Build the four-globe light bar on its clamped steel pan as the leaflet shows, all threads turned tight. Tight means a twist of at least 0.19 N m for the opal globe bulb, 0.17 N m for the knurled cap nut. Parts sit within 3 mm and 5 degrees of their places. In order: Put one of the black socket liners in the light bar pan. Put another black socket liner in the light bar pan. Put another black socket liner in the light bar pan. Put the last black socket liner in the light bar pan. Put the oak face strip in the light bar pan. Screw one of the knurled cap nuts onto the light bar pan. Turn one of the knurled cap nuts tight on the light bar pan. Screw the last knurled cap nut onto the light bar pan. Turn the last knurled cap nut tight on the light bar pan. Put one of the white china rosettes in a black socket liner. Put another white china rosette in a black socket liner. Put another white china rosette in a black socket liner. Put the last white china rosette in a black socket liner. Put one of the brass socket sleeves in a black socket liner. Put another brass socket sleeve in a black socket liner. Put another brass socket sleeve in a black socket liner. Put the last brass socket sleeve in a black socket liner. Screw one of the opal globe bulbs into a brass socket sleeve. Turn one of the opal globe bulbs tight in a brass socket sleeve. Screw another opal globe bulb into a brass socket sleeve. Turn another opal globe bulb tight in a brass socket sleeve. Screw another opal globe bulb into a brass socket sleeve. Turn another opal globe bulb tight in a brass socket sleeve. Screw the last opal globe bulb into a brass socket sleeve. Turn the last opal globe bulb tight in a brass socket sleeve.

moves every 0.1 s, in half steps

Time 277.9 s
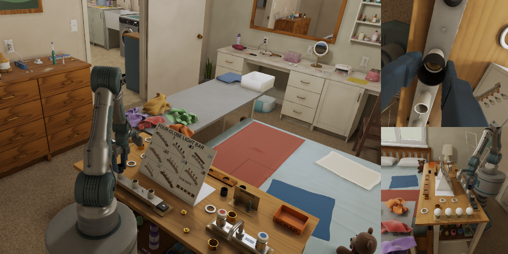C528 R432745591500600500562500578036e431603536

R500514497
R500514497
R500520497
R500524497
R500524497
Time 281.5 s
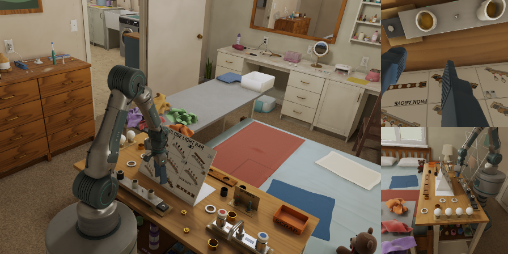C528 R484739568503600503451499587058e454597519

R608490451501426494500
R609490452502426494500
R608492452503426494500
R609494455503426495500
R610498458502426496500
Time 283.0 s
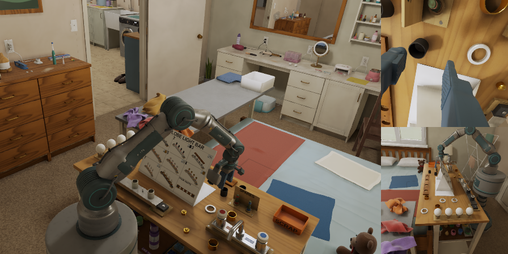C528 R561745563488599508438499422058e500627520

R523536548503466498500
R510526529501480497500
R503514512
hold
hold
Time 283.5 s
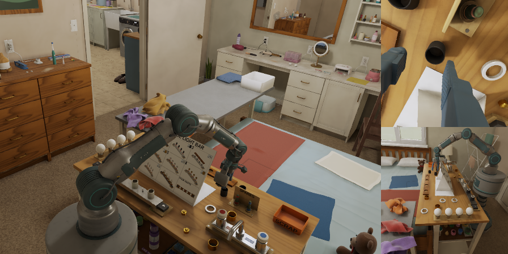C528 R565750570488599506452500412058e504635525

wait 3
R496500500
hold
R496500500
hold
hold
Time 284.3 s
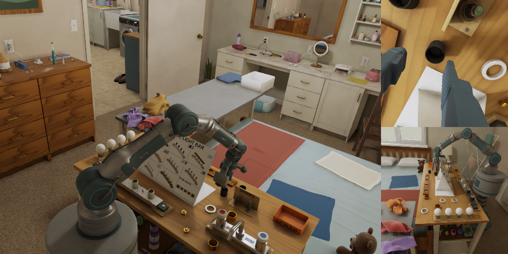C528 R565750570488599507452500412058e504635525

R499518498
R500534496
R500546496
R501542497
R499538498
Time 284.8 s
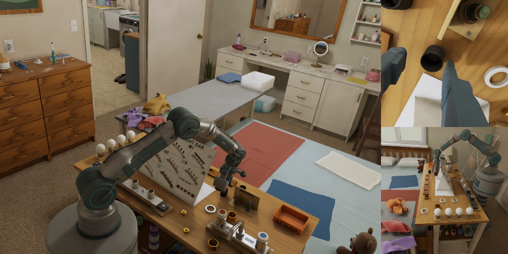C528 R565758569488599506452500412058e506639526

R499532498
R500526500
R498520501
R499512503
R499506503
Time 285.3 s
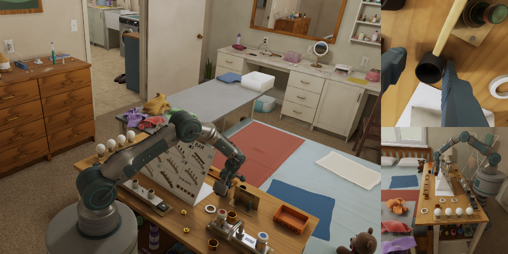C528 R565764570488599507452500412058e508642527

hold
hold
hold
R497500499500500500474
hold
hold
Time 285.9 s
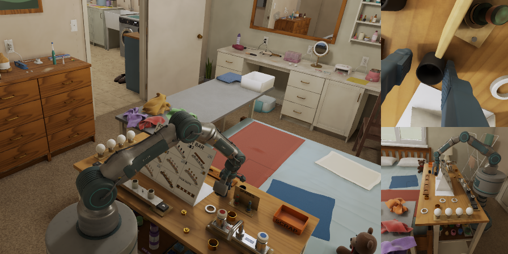C528 R566764570488599507452500412040e508643527

hold
hold
hold
R497502499502500499494
hold
hold
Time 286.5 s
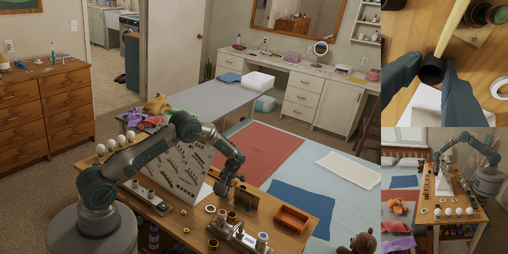C528 R566764570488599507452501412036e508643527

hold
R495482496
R492462489500506500500
R478448469500520500500
R462452445498532501500
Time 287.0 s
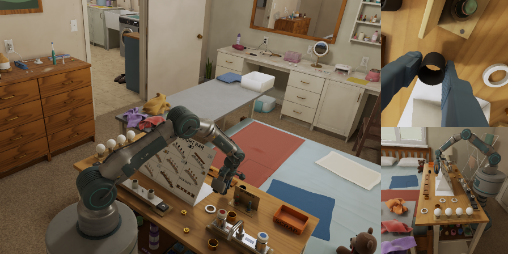C528 R563757566489599508444501417036e505636524

R443452423498544501500
R426454413500548503500
R406454414501544502500
R393456423499536501500
R380458440499524502500
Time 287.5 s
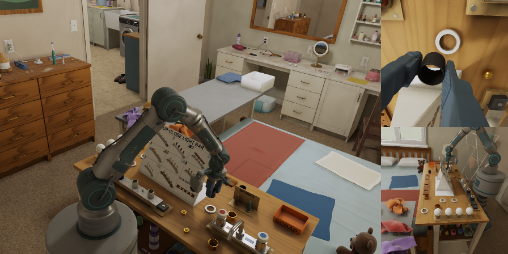C528 R545746548492599512420501440036e491613511

R372464457499514502500
R365472477499502502500
R360476494499492502500
R359482508499482502500
R357484514499476502500
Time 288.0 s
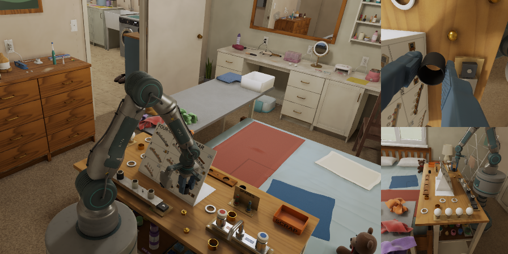C528 R508738543493599511420501440036e469597505

R358486518500472503500
R360486521500472503500
R370488521500474503500
R383492518500478503500
R409500512500482503500
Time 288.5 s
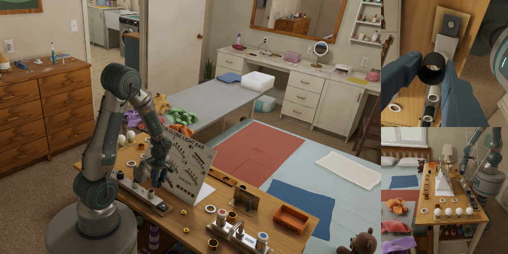C528 R476735547490599509434500425036e451591503

R437508508500488503500
R468510506501492502500
hold
hold
R500500500
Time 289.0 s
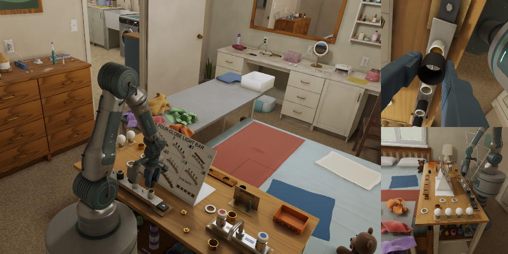C528 R470736548489599509438500422036e448591504

hold
hold
R499514498
R499526498
R500534500
R502532499
